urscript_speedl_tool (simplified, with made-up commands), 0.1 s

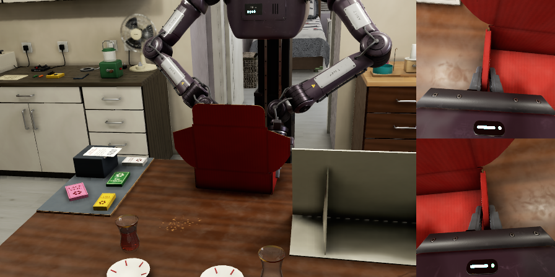R -50 614 1345, -14 83 -54, -96 2 27, 14. L 177 619 1283, -16 84 -52, -96 -2 27, 14. Base. Camera 658, -2 35 93, 100 5 0

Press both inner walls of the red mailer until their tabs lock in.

right: speedl(in_tool([-0.022, 0.002, 0.037, 0.00, 0.00, 0.00]), a=5)
right: rq_move(233)
left: speedl(in_tool([-0.018, -0.001, 0.039, 0.00, 0.00, 0.00]), a=5)
left: rq_move(232)
set_base([0.000, 0.000, 0.00])
